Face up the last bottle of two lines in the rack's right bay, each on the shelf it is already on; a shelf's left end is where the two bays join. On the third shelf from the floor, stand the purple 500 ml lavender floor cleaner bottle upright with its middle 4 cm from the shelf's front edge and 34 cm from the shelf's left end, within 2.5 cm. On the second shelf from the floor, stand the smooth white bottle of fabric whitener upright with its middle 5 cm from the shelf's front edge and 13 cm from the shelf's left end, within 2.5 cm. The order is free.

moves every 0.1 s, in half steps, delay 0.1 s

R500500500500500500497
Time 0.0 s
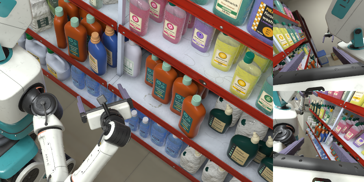C556 R483800451476550583594491532128e458824369 L416772545576507435435520427128e346840593

R511502511498504500500
R528506528496508502490
R549512547494514502500
R566516562490518503494
R574516572490522505500
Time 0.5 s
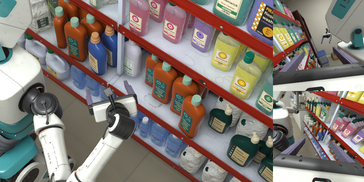C556 R491802459482553583597494525112e461821370 L416772545576507435435520427128e346840593

R579516578490524505495
R581518577494526502500
R583518577498526500500
R583516577500528500500
R585514577504530500500
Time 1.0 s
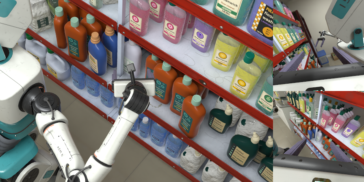C556 R513807480498558582600498504107e475812376 L416772545576507435435520427128e346840593

R585514575508530498500
R586514573510532497497
R589514575512534495497e544500532
R589514575514534495500
R586512573516534493500
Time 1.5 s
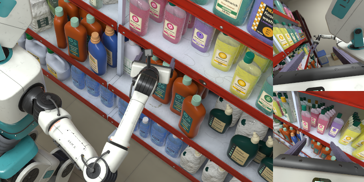C556 R536812501523552582597497475104e488809384 L416772545576507435435520427128e346840593

R588512571518534493500
R586512571518532493500
R586512573518532493500
R578512570516530493500
R566510562514524495500
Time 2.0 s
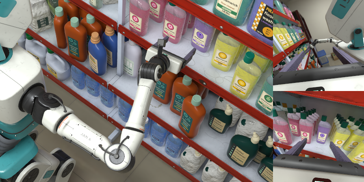C556 R559816521549538579585498448104e502814399 L416772545576507435435520427128e346840593

R551510549510516497500
R538508536506512498500
R523504523
hold
hold
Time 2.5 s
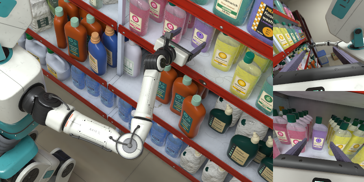C556 R569818531558533575579500439104e511823414 L416772545576507435435520427128e346840593

hold
hold
R521506521500498500500e509504523
R543512544500496500500
R549516555
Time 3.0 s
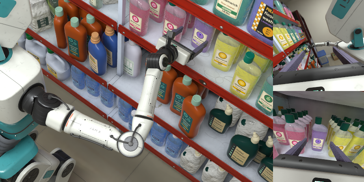C556 R572818534557533575579500439104e511824416 L416772545576507435435520427128e346840593

R545516553
R541512554
R539514552
R531510542
R522506529
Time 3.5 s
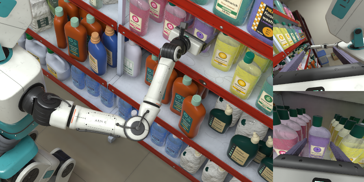C556 R584823549556533576580500440104e516829434 L416772545576507435435520427128e346840593

R511502513
hold
hold
R500500500500500500478
hold
hold
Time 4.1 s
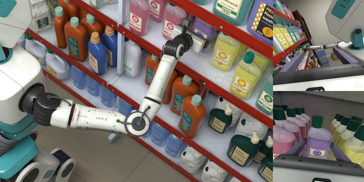C556 R586823552557533576580500440104e516829439 L416772545576507435435520427128e346840593

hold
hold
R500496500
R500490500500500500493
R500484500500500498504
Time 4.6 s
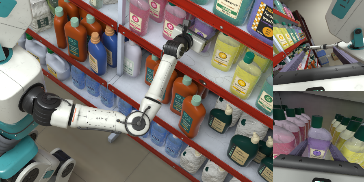C556 R586823552557533576580500440088e516829439 L416772545575507435435520427128e346840593

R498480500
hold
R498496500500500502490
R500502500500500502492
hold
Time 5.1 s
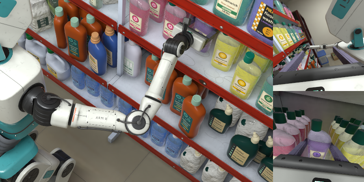C556 R586820552557533576580500440092e516828440 L416772545575507435435520427128e346840593

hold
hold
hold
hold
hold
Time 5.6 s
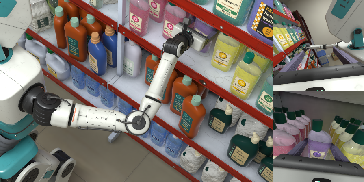C556 R586820552557532576580500440096e516828440 L416772545575507435435520427128e346840593

R500506500500500500508
R500512500
R500518502
R500522502
R500522502496500500491
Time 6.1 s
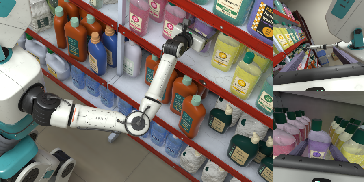C556 R586822552557532576580500440094e516829439 L416772545575507435435520427128e346840593

R502502500500500500488
R500500498500500500500
hold
hold
hold
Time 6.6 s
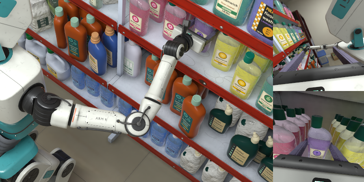C556 R586823552557532576580500440088e516829439 L416772545575507435435520427128e346840593

R500500500
R500496500500500500493
R500492500500500500504
R500486500
R498480500
hold
R498488500
R500490500
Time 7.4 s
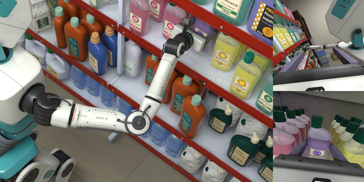C556 R586821552557533575580500440088e516828440 L416772545575507435435520427128e346840593

hold
R498494498
hold
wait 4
R498494500
hold
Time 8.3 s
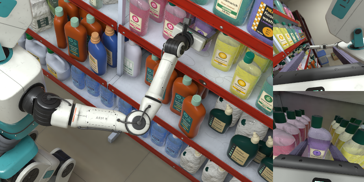C556 R586821552557533576580500440088e516828440 L416772545575507435435520427128e346840593

hold
hold
R487496477
R475498455
R471496444
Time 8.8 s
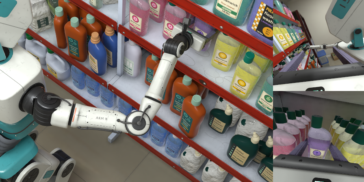C556 R585820550557533576580500440088e516828437 L417772545575507435435520427128e346840593

R471498446
R471498448
R473498451
R480500463
R487508475
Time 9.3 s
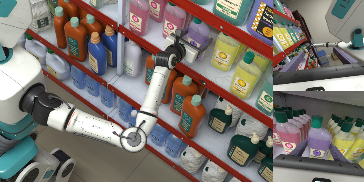C556 R578820536557532576580500440088e513826420 L416772545575507435435520427128e346840593

R493514486
R498514494
hold
hold
hold
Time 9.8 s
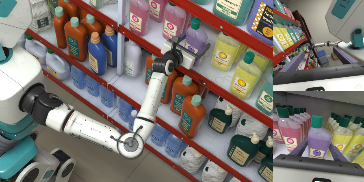C556 R576823532557532576580500440088e511825415 L416772545575507435435520427128e346840593

R500504500498500500518
hold
hold
hold
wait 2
R491498488498500502500
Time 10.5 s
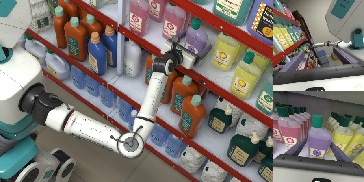C556 R576823532557533576580500440106e511825416 L416772545575507435435520427128e346840593

R476494467494500504500
R457496448490498507496
R436504438487496511500
R427526448487494511471
R422554472488492509500
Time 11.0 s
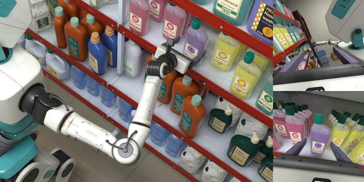C556 R567823523554540574581500441102e507819406 L416772545575507435435520427128e346840593

R424574496490488507479
R428580510494484504500
R431582520498482504487
R434582528502478502500
R438582538506474500500
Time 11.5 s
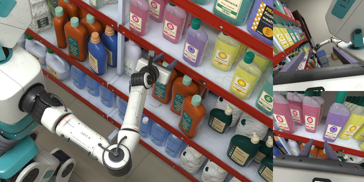C556 R547842521543548577587500451047e500813397 L416772545575507435435520427128e346840593

R440580544510472499500
R443576547514470499500
R447572547516468497500
R449570549516468497500
R449568551516468497500
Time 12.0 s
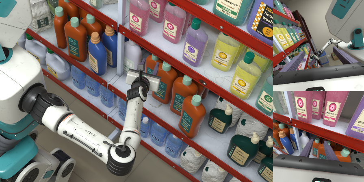C556 R531863533521538590597503476047e504819401 L416772545576507435435520427128e346840593

R453562557516470497500
R458552565516470497500
R462538568514472497500
R472526568510478497500e524524575
R484512561508484500500e520512567
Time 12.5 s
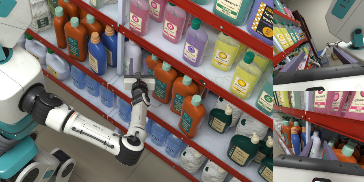C556 R519878549495524597600501504047e511831416 L416772545576507435435520427128e346840593

R491504549506490500500e515502555
R494502528504494500500e508502534
Re503502512
R500502502
hold
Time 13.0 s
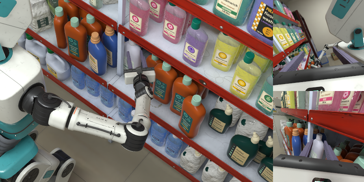C556 R516880560486519597599500514047e514833429 L416772545576507435435520427128e346840593

hold
hold
hold
R502502498
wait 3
R500504526
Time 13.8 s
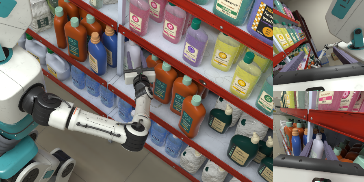C556 R516880560486519597599500514047e514833429 L416772545575507435435520427128e346840593

R499508552
R496508564
R494506562500500498500
R493506558
R493506552
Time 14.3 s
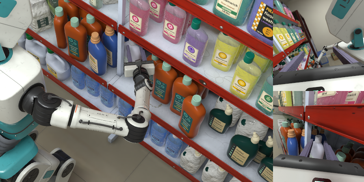C556 R515882572486519597599500514047e515836440 L416772545575507435435520427128e346840593

R494506542
R496504530
R499502516
hold
hold
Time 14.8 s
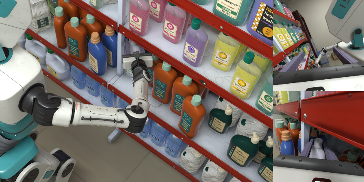C556 R514883583486519597599500514047e514839450 L416772545576507435435520427128e346840593

R500500498500500500478
hold
hold
hold
hold
hold
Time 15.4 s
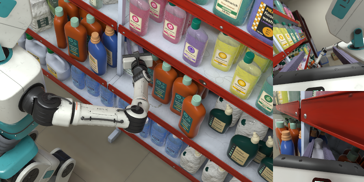C556 R514883582486519597599499514034e514839450 L416772545576507435435520427128e346840593

R502498500
R502494500
R502490500
R500484500
R500480500500500500500
R498478502
hold
R498488500
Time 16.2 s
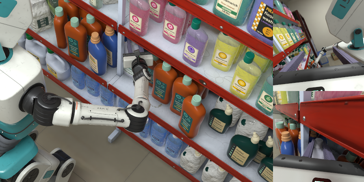C556 R514882582486520597599500514034e515836449 L416772545575507435435520427128e346840593

hold
hold
hold
R500494498
R512494493
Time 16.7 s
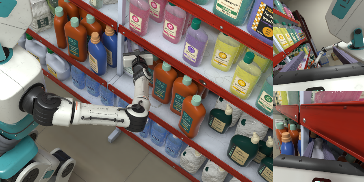C556 R514881583486520597599500514034e515836449 L416772545575507435435520427128e346840593

R521494485
R516496469502500500500
R504494458
R493494450
R491494448
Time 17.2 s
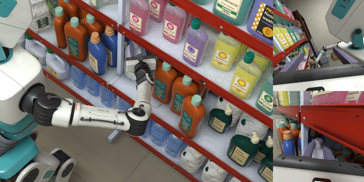C556 R517881575486520597599500514034e515835444 L416772545575507435435520427128e346840593

R493496446
R497496446
R505496448
R511496449
R519494453
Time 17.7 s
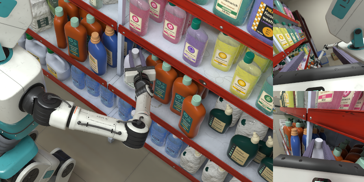C556 R517881561486520597599500514034e514832431 L416772545575507435435520427128e346840593

R521496455
R520500465
R517504475
R507508488
R502514496
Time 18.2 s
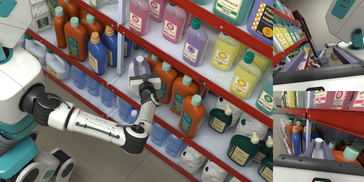C556 R522882551486519597599500514034e513829424 L416772545575507435435520427128e346840593

R498506500
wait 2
R500498500
hold
R500496500502500500500
hold
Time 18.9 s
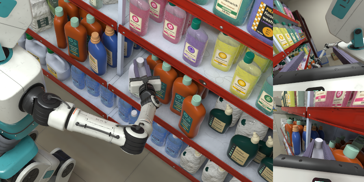C556 R522883551486519597599500514034e513830425 L416772545575507435435520427128e346840593

R500500500500500500520
hold
hold
hold
hold
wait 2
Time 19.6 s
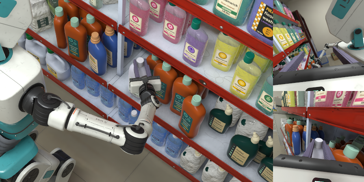C556 R522883551486519597599500514034e513830425 L416772545576507435435520427128e346840593

hold
hold
hold
hold
R503500482
R506502460498500500505
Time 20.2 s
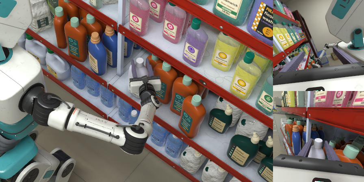C556 R522883551486519597599500514054e513830425 L416772545575507435435520427128e346840593

R508498439496500500500
R510494429494500500508
R510496429490500499500
R508498437486500497500
R507498455488500499500
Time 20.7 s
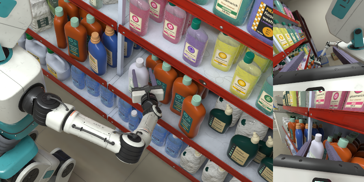C556 R524883535487524596599500514062e510825413 L416772545575507435435520427128e346840593

R504500474492500500500
R501500482494498498500
R501498484494498498503
R503498488
R502500494498500500500
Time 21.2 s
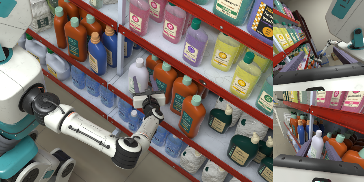C556 R525882527487532594599500514062e507820407 L416772545575507435435520427128e346840593

hold
hold
hold
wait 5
R500500502
hold
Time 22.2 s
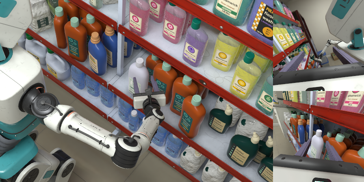C556 R525882526487533594599500514065e507819407 L416772545575507435435520427128e346840593

hold
hold
hold
hold
hold
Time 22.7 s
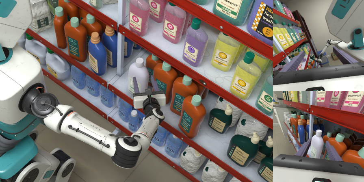C556 R525882527487533594599500514065e507819407 L416772545575507435435520427128e346840593

hold
hold
hold
hold
hold
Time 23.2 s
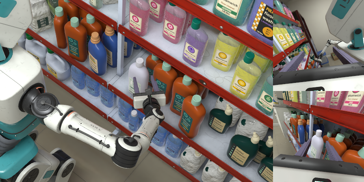C556 R525882527487533594599500514065e507819407 L416772545575507435435520427128e346840593

done
